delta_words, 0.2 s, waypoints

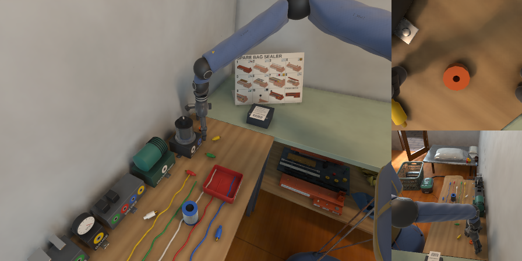R 4 709 862, 0 100 -1, -9 1 100, 145, tips 0 -77 174, 15 90 171, -15 90 171. Camera 725, -3 64 76, 100 5 0

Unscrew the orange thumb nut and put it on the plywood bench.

R right 2 up 14 near 1 tipaway 0 close 37t500519502i500475507m500477507
